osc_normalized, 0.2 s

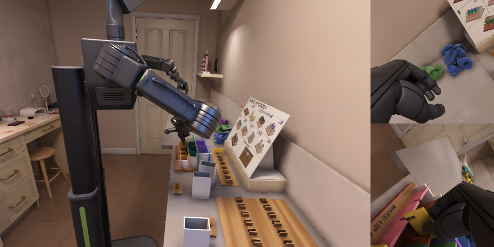R 363 124 89, 27 5 -96, 13 99 9, 0, tips 12 34 104, 18 46 106, 5 45 105, -9 36 47, -18 35 43. L 401 379 325, 0 0 -100, -100 0 0, 13, tips 13 -26 105, 20 -52 105, 5 -52 105, -9 -34 55, -18 -32 50. Base. Camera 146 -783 497, 23 93 -30, 97 -22 4

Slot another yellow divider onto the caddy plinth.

[0.002, 0.000, -0.032, 0.000, 0.000, 0.000, 1.00, 0.000, 0.000, 0.000, 0.000, 0.000, 0.000, 0.000, 0.000, 0.000, 0.000, 0.000, 0.000, 0.000, 0.000, 0.000, 0.000, 0.000, 0.000, 0.000, 0.000, 0.000, 0.66, 0.000, 0.000, 0.000, 0.000, 0.000, 0.000, 0.000, 0.000, 0.000, 0.000, 0.000, 0.000, 0.000, 0.000, 0.000, 0.000, 0.000, 0.000]
